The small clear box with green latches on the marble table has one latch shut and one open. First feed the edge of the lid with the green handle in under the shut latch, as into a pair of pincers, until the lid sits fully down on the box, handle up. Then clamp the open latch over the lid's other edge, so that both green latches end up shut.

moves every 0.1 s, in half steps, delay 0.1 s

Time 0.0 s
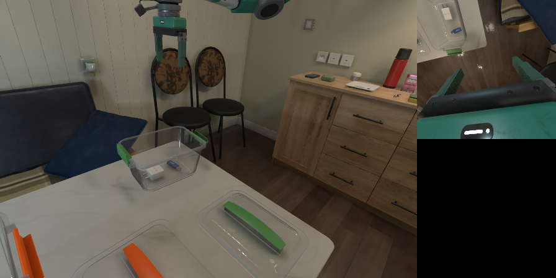C529 R471533433500600500431500573110e549481470

hold
B504500500
B514500500
B529500500
B542500500
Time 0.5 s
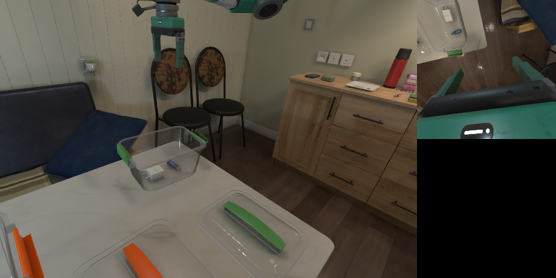C529 R468533431500600500431500573110e547481469

B553500500
B559500500
B563500500
B561500500
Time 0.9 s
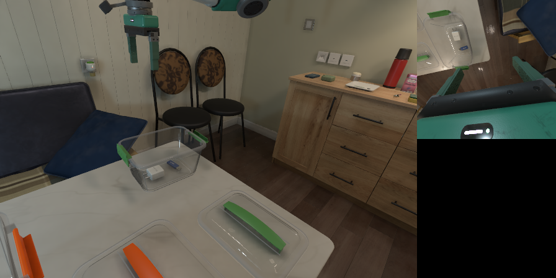C529 R452533414500600500431500573110e532481454

B557500500
B549500500
B538500500
B524500500
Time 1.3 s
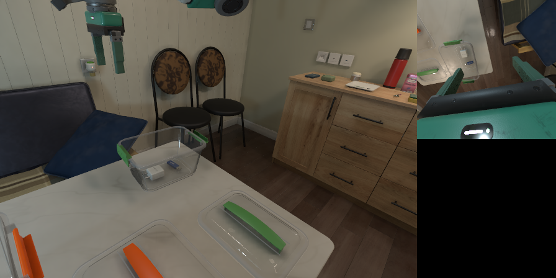C529 R435533398500600500431500573110e514481438

hold
hold
hold
R512504493499506498500 B501500500
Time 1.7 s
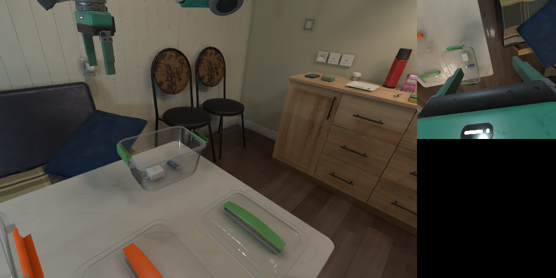C529 R432533396500600500431500573110e510481433

R527510483498514497494
R558522468495526496500
R581532456494536494494
R602540445495544491500e568570485
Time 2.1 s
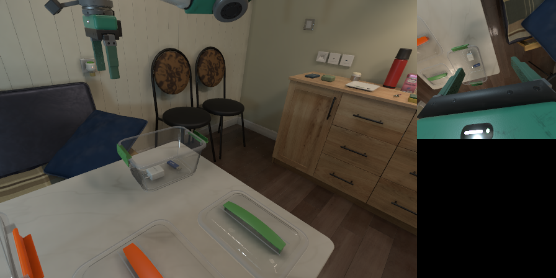C529 R439536392502600498441503581098e513485433

R610542438494550490495e575568481
R613542436494552487500e570550495
R615542435494552487494e562534507
R614542438495552484500e559524513
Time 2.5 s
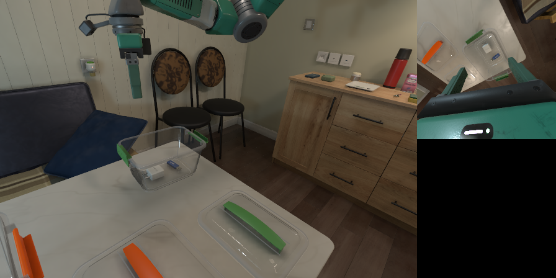C529 R460544380507600493471509595087e527498430

R619544438495552484495e567532499
R618546436497552483500e568530496
R618548436497552483495e573534489
R611550440497550483500e576532482
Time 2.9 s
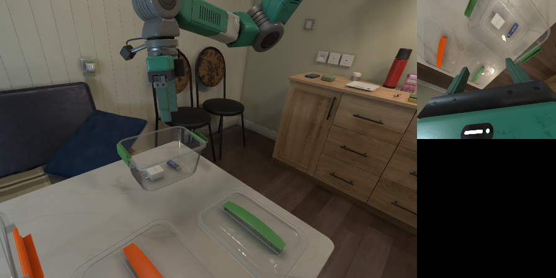C529 R483552368513598487507512599077e540504431

R613556439499550482495
R611560440500548481500
R604564444500546481495
R601572444500544481500e536502506
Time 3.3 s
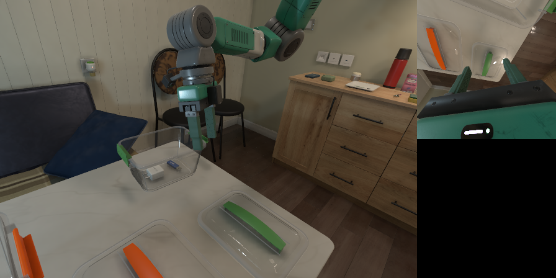C529 R505564356518596481541510591067e554509428

R596574447501542483496e516494516
R590576453501538483500e500490519
R582570458501534486500e494492513
R559556469501526490500e487494510
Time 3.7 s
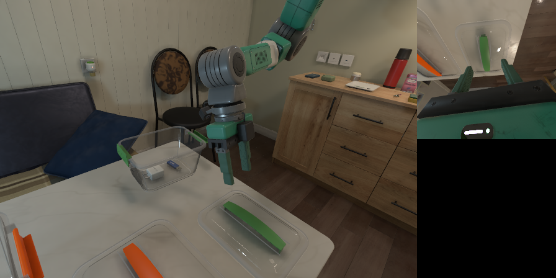C529 R523578346523594476565503576063e559509429

R538536482500516493500e482494509
R516518492500508496500e485494507
hold
hold
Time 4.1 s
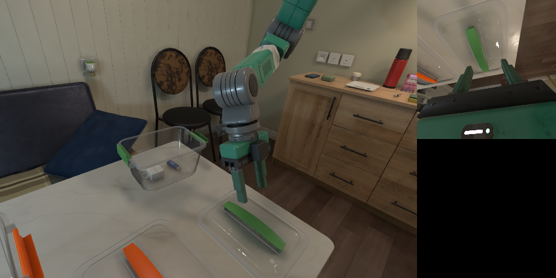C529 R530585342525593474573500568063e556508430

hold
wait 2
R500510496500500500497
R498522489500500500492
R497538479
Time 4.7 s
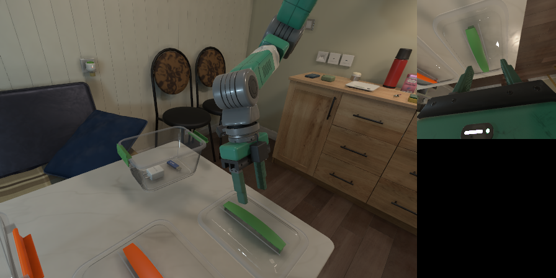C529 R530586342525593474573500569055e556508430

R497548472
R501552474
R504546479498500501497
R504534488
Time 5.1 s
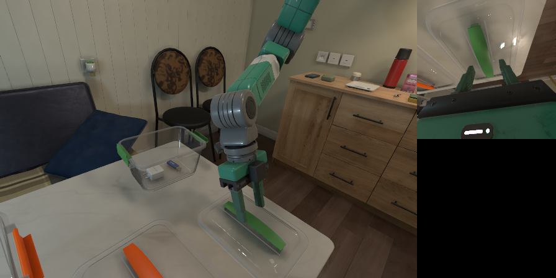C529 R530595337525593474573500569052e555511424

R503520493
R502510496
hold
hold
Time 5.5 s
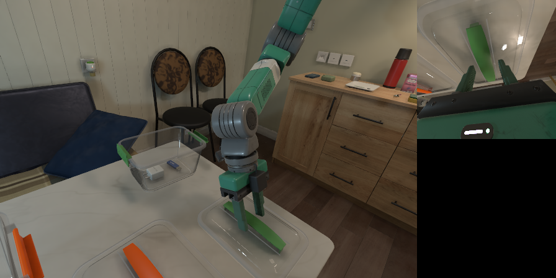C529 R531599335525593473573500569052e555512421

R498500501500500500460
R498500501500500500460
R500500500500500500460
hold
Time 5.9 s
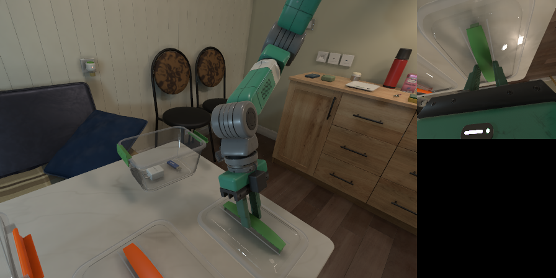C529 R530599335525593473573500569028e555512421

hold
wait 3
R498484501e507500503
R498466504
R494432506502502499500
